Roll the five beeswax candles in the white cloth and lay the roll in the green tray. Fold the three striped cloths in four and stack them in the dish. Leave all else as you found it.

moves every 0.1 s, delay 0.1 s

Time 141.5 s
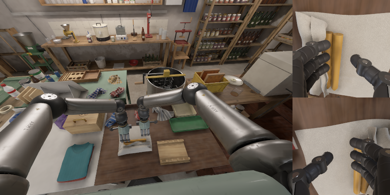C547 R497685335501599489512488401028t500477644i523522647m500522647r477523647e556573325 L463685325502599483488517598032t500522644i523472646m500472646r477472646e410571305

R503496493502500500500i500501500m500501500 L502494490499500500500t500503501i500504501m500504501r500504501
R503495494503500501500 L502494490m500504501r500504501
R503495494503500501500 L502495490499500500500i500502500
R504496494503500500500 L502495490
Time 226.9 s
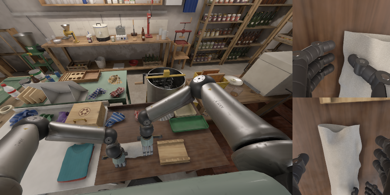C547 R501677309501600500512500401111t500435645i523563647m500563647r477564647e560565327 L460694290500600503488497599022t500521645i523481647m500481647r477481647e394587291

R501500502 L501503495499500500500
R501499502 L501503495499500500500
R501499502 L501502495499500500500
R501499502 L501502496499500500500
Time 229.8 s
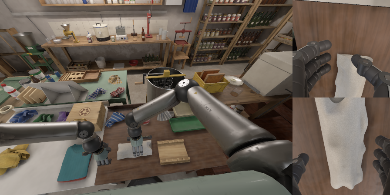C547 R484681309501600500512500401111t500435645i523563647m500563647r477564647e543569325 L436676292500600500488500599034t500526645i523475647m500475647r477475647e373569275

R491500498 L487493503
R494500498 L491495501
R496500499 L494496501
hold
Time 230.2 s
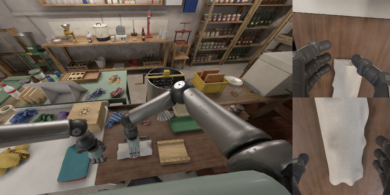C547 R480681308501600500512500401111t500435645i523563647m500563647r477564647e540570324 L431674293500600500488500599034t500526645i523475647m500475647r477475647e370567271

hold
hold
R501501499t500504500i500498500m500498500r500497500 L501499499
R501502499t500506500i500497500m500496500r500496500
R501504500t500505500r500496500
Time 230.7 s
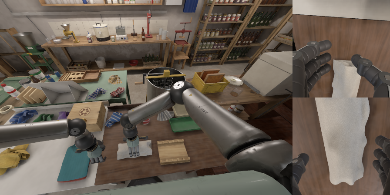C547 R480682308501600500512500401109t500436645i523562647m500562647r477562647e540570324 L430674293500600500488500599034t500526645i523475647m500475647r477475647e369567271

R500506500i500497500m500496500r500496500
R500507500500500501500t500502500i500497500m500496500r500496500
R501508500i500497500m500496500r500496500
R501508500t500502500i500497500r500497500
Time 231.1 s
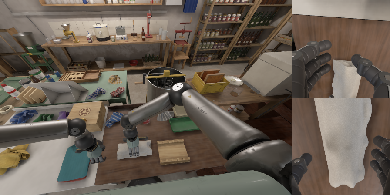C547 R480685309500600500512500401100t500440645i523559647m500558647r477558647e540572323 L430674293500600500488500599034t500526645i523475647m500475647r477475647e370567271

R501508500501499500500t500503500i500497500
R501508501t500501500i500500499
R500508500t500505500i500498500m500497500r500497500
R500507500500500501500t500501500m500499500r500499500
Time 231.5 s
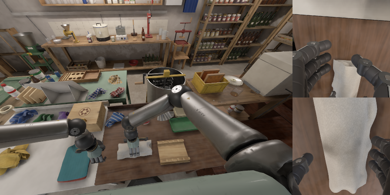C547 R480688309500600500513500401096t500442645i523556647m500556647r477556647e539575323 L430674293500600500488500599034t500526645i523475647m500475647r477475647e370567271

R501506500t500502500m500499500r500499500
R502504500t500506500i500496500m500497500r500497500
R501502500t500500499i500499500m500501500r500501500
Rm500501500r500501500
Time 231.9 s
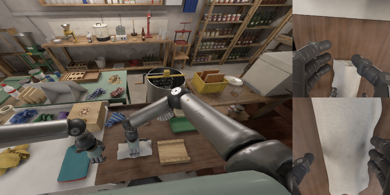C547 R479691309499600500513500401090t500446645i523554647m500553647r477553647e539576322 L430674293500600500488500599034t500526645i523475647m500475647r477475647e369567271

R501500499i500501500
Rt500498500
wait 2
R501500499
R500501499
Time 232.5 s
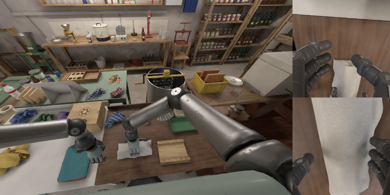C547 R479692310499600500513500401094t500443645i523554647m500555647r477555647e539576322 L430674293500600500488500599034t500526645i523475647m500475647r477475647e369567271

R500502499
R501503499
R502504499
R501504499
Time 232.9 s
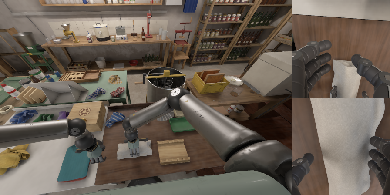C547 R479693310499600500513500401094t500443645i523554647m500555647r477555647e539577322 L430674293500600500488500599034t500526645i523475647m500475647r477475647e370567271

R501505499
R501505499
R501504500
R501504500500501500500
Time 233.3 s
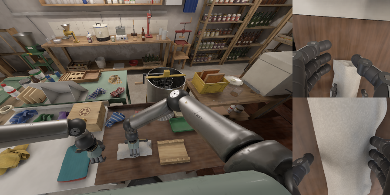C547 R479696310499600500513500401094t500443645i523554647m500555647r477555647e538579321 L430674293500600500488500599034t500526645i523475647m500475647r477475647e370567271

R501504499
R501504499
R501503499
hold
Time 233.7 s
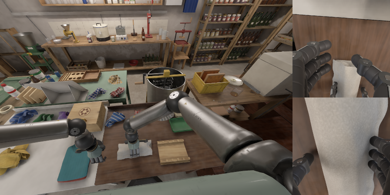C547 R479697310500600500512500401094t500443645i523554647m500555647r477555647e538580320 L430674293500600500488500599034t500526645i523475647m500475647r477475647e370567271

R501500499
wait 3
R501500500500500499500t500504500i500497500m500497500r500497500
R502500501t500506500i500496500m500496500r500495500
hold
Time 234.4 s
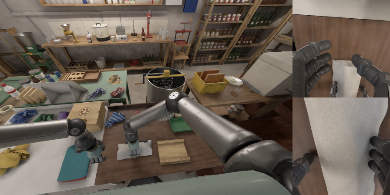C547 R479698310500600500512500401092t500445645i523553647m500554647r477554647e537581320 L430674293500600500488500599034t500526645i523475647m500475647r477475647e369567271

R501499500501499500500i500496500m500496500r500495500
Ri500496500m500496500r500495500
Ri500495500m500496500r500495500
Rt500502500i500495500m500495500r500495500
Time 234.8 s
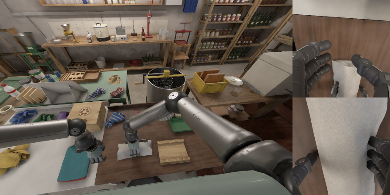C547 R479698310501600500513500401084t500449645i523550647m500550647r477550646e537580320 L430674293500600500488500599034t500526645i523475647m500475647r477475647e370567271

Rt500503500i500495500m500495500r500495500
Rt500503500i500495500m500495500r500495500
Rt500504500i500495500m500495500r500495500
Ri500495500m500495500r500495500
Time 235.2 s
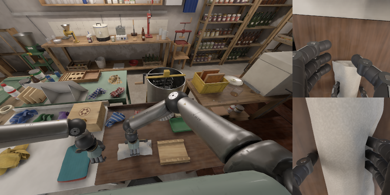C547 R479698310501600500513500401077t500451645i523545647m500545647r477546646e537580320 L430674293500600500488500599034t500526645i523475647m500475647r477475647e370567271

Rt500504500i500495500m500495500r500495500
Ri500495500m500495500r500495500
Rt500504500i500495500m500495500r500495500
Rt500505500i500495500m500495500r500495500
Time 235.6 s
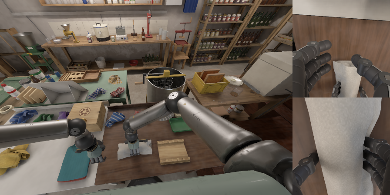C547 R479698310501600500513500401069t500454645i523541647m500541647r477541646e537580320 L430674293500600500488500599034t500526645i523475647m500475647r477475647e370567271

Ri500495500m500495500r500495500
Rt500505500i500495500m500495500r500495500
Rt500501500
Ri500495500m500495500r500495500
hold
Rt500501500i500495500m500495500r500495500
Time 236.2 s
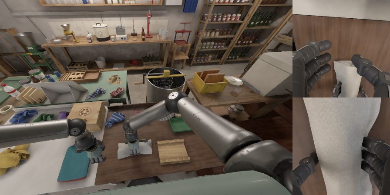C547 R479698310501600500513500401067t500453645i523538647m500538647r477538647e537580320 L430674293500600500488500599034t500526645i523475647m500475647r477475647e370567271

Rt500501500i500495500m500495500r500495500
Rt500501500i500495500m500495500r500495500
Rt500501500i500495500m500495500r500495500
Rt500501500i500494499m500494499r500495500
